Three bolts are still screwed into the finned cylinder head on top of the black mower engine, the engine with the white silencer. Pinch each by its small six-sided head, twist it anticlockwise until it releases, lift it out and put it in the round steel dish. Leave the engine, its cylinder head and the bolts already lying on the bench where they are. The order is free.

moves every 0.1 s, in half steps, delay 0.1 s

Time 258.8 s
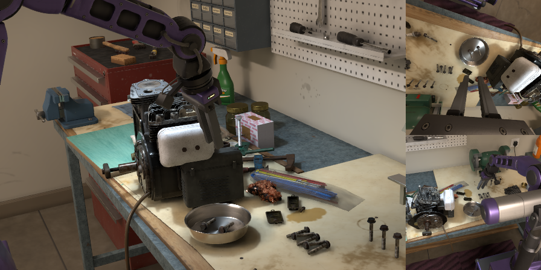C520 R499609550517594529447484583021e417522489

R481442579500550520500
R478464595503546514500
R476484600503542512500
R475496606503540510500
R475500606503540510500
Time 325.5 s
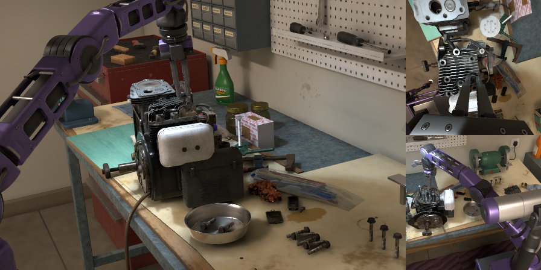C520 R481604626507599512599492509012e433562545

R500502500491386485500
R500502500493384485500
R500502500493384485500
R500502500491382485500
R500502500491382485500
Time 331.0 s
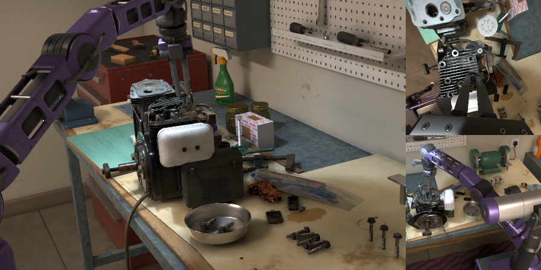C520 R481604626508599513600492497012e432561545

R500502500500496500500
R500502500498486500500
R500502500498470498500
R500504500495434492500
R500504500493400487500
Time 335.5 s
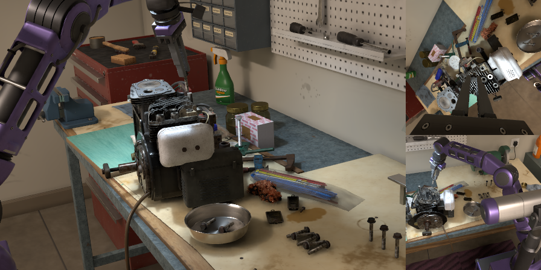C520 R484588615518593531456536418012e434538517

R521508395510556521500
R523508396510554519500
R523508398510554519500
R523508398510556519500
R523512398510556521500
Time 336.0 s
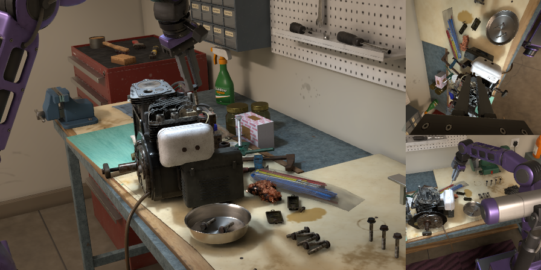C520 R490591587518593532416531456012e425526498

R520518401510558521500
R519532413510558521500
R516544425510556519500
R513564441513544513500
R510580455515532507500
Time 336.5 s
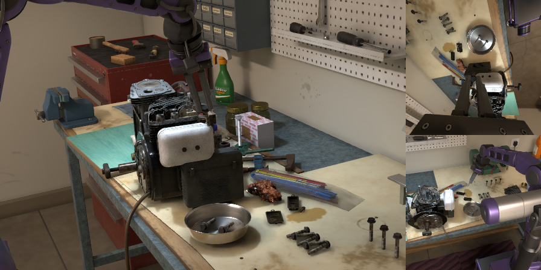C520 R495598563518593533402515510012e417522489

R506594470516524505500
R503602484516520505500
R500604496514520503500
R498602500512520503500
R498594500512518503500
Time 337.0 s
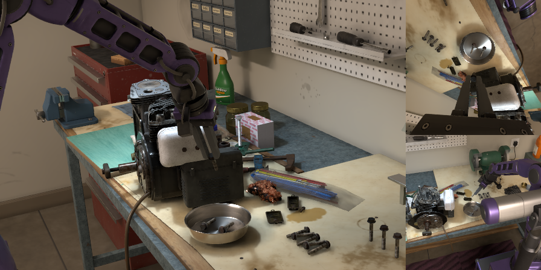C520 R497623556521588542406506534012e421523487

R500584498512516503500
R500562498508512503500
R500540500506508502500
R498520502
hold
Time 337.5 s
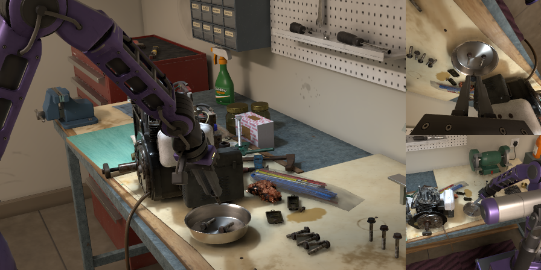C520 R497643555525585546412500547012e434528486

R500500500
hold
R500502498
R500514498
R498528498
R498540498
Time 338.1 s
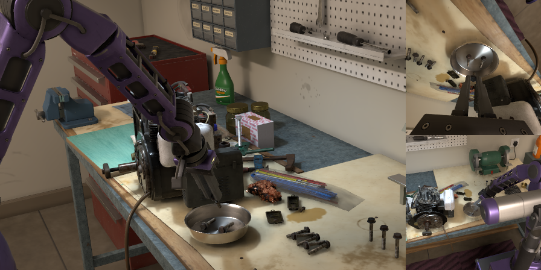C520 R497645555525585547412500547012e436529485

R496544496
R497538492502500498500
R495526490504500496500
R493518487506500497500
R491516487506500497500
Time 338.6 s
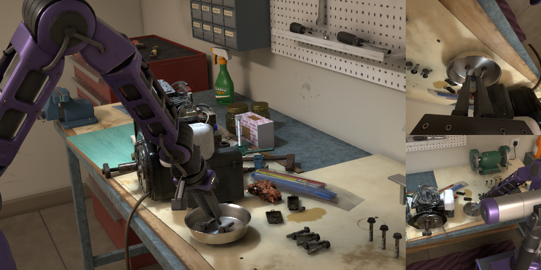C520 R496655554526584548412500547012e445534480

R493518487508500497500
R495518490510500495500
R497516492508500497500
R499516494506500497500
hold
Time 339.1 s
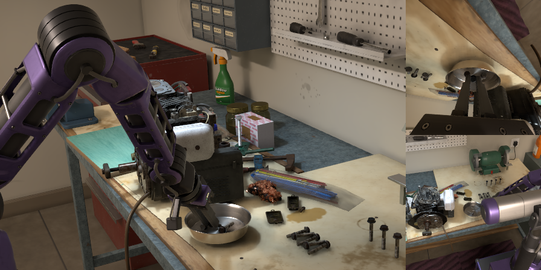C520 R494659551529579554412500547012e453542464

hold
hold
hold
R500504500500500502510
R500504500500500502509
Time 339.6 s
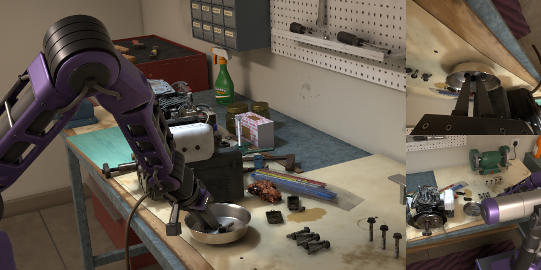C520 R494660550530577556412500547012e455545460

R500502500498500500500
hold
R498492498498500502500
R496478496496500504500
R495458492490500505500
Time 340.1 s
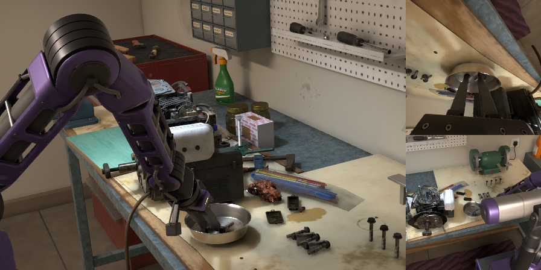C520 R494660550529578555412500547021e454544462

R493442487485500507500
R489426487481500510527
R485414489479500512500
R483408493477498512540
R485414491477500512533
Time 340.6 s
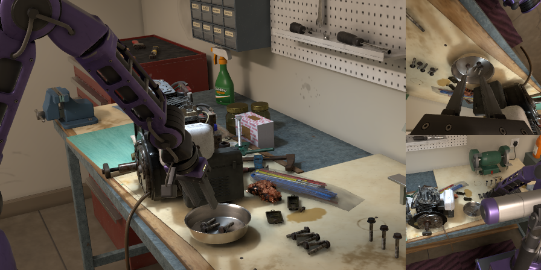C520 R491643547523587544412500547038e429525481

R489428491481500510528
R491448493485500507500
R494470496490500503500
R498488500496500502500
hold
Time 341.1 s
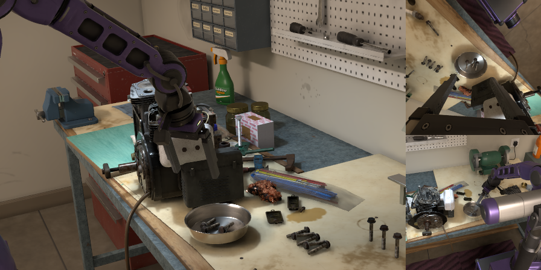C520 R488626545516594530412500547080e415521486

R500502500
hold
hold
hold
hold
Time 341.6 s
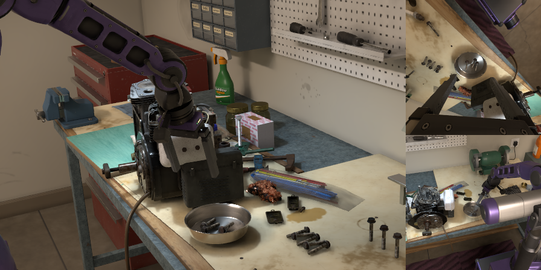C520 R488625545516594530412500547080e415521486

hold
hold
hold
hold
hold
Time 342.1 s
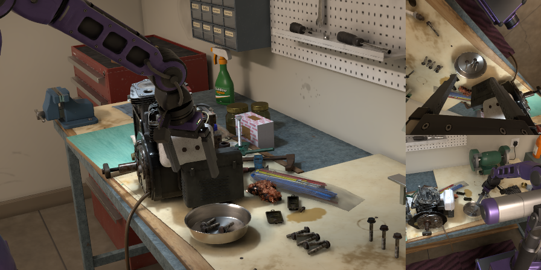C520 R488625545516594530412500547080e415521486

done
